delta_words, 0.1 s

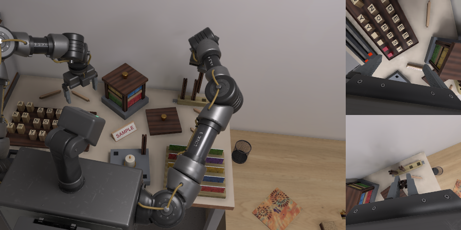R 223 1016 1138, 9 89 45, 97 2 -23, 17. L -259 1065 1002, 0 100 0, 74 0 68, 110. Base. Camera 1266, 7 76 65, 100 -10 0

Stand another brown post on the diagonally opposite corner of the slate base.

R left 36 up 5 near 44 tipnear 2 cw 8 tipleft 1 close 17 L right 0 B500500500
